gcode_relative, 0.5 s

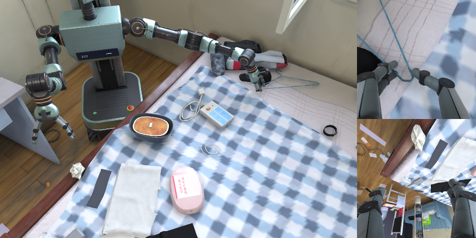R 736 -169 296, 50 0 -87, 0 100 0, 126, tips 0 -75 146, 12 74 147, -12 74 147. L 412 883 42, 26 41 -87, 89 -45 6, 28, tips 0 -1 139, 12 -46 147, -12 -47 146. Camera 1536 213 1309, -62 10 -78, 18 98 -1

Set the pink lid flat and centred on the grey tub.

T2 G91 G1 X0.7 Y-2.2 Z0.4 A-0.2 B0.0 C-3.5 S20.8
T2 M100 (thumb) 0.0 -5.0 -0.7
